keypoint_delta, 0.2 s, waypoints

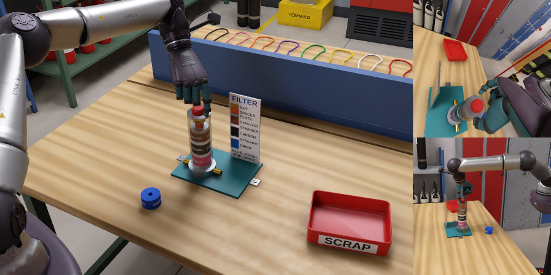R -48 551 895, 1 100 0, 36 0 -93, 34, tips 11 13 124, 24 81 127, 6 44 71, -10 40 61, -22 40 55. Base. Camera 762, -3 59 81, 100 5 0

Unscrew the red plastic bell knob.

R500494501502500495499500504t503499500i494499499m500500502r500500501l500500502 B500500500
